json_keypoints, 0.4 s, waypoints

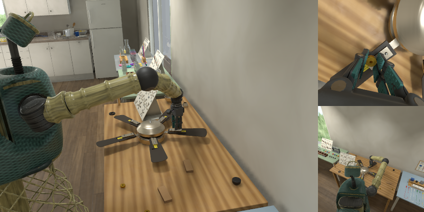R 890 -182 878, 0 0 -100, 16 99 0, 23. Base. Camera -88 -1488 1708, 50 78 -39, 83 -56 -4
{"arm": {"points": [890.2, -181.6, 998.4, 886.7, -202.9, 878.4, 893.7, -160.2, 878.4]}, "base": [0.0, 0.0, 0.000]}

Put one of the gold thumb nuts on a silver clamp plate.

{"arm": {"points": [910.8, -173.9, 994.6, 908.6, -191.0, 874.6, 914.2, -157.0, 874.6]}}
